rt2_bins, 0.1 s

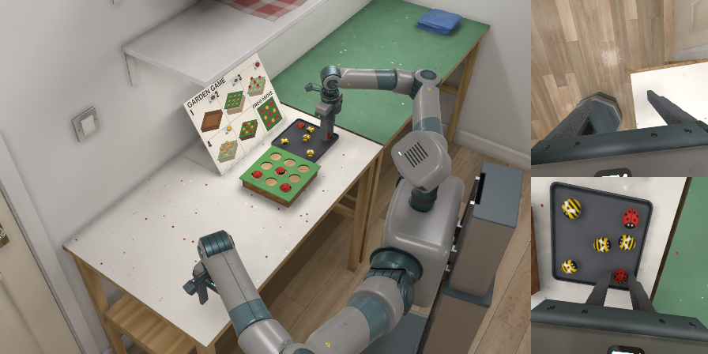R 476 -542 28, 0 0 -100, -20 -98 0, 40. L 446 410 172, 0 0 -100, 97 -24 0, 128. Base. Camera 26 1073 1390, 29 -66 -69, -92 -39 -2

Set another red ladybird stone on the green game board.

0 128 128 128 128 128 128 175 128 128 128 128 128 128 0 128 128 128
